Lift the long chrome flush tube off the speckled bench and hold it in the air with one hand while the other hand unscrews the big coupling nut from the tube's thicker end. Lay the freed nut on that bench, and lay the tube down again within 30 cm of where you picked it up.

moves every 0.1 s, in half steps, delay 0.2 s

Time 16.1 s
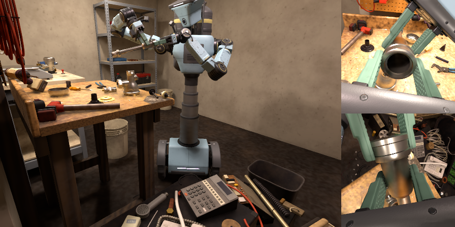C519 R470497535554579472527452417037e409467618 L475492540413524457453487587046e576531556

L498496502597476548500e498502502
L498496502597476548500e502500500
L498498502597474550500e502502500
L498500502599474550500e504502499
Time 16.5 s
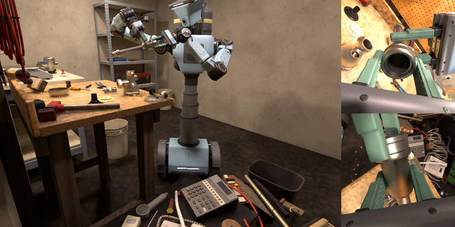C519 R470497535554579472527452417037e409466618 L475492540413524457455426549046e575532556

L500498502597476548500e497510507
L500498502597476548500e487518517
L498500502599474548500e471534535
L498500502594474547500e471532535
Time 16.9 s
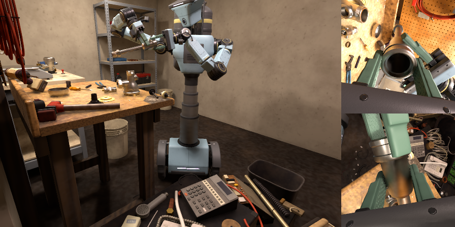C519 R470497535554579472527452417037e409466618 L475492541413524457485404477047e575532557

L498502502574482537500e489516517
L500500502548488524519e497508507
L500502502525494513500
L498502502509500504500
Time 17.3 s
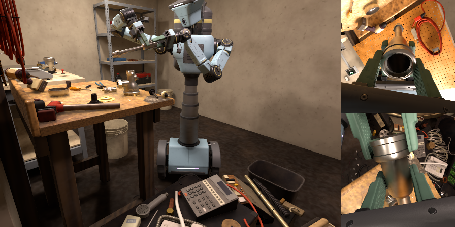C519 R470497535554579472528452417037e409466618 L475492540413523457524443421047e570537563

hold
hold
R500498500
hold
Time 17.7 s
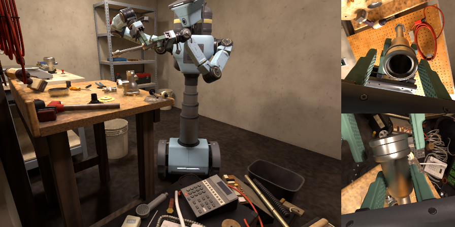C519 R470497535555579472528452417037e409467618 L474492541413524458527450417066e569538563

hold
hold
L500500500475506489500
L500500500448514477500
L500498502425520465500e548448447
